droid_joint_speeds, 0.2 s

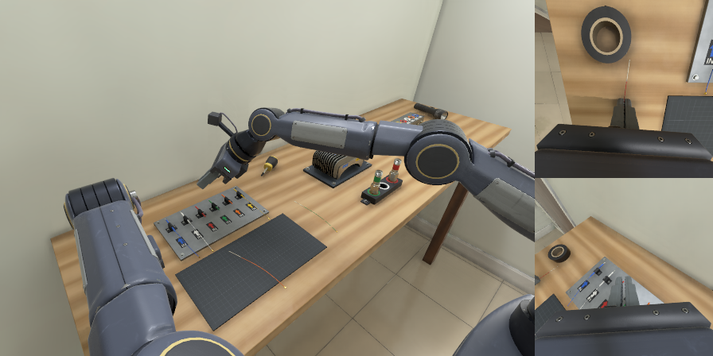R joints -29 77 -13 23 14 47 -27, 747 166 97, 50 50 -71, 70 -71 0, 4. L joints 36 56 50 54 120 -85 0, 599 397 12, 0 0 -100, -7 -100 0, 1. Torso joints 442. Camera 209 420 499, 63 -54 -56, -64 -77 1

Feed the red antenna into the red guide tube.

[0.00, 0.00, 0.00, 0.00, 0.00, 0.00, 0.00, 0.93, 0.00, 0.00, 0.00, 0.00, 0.00, 0.00, 0.00, 0.96, 0.000]
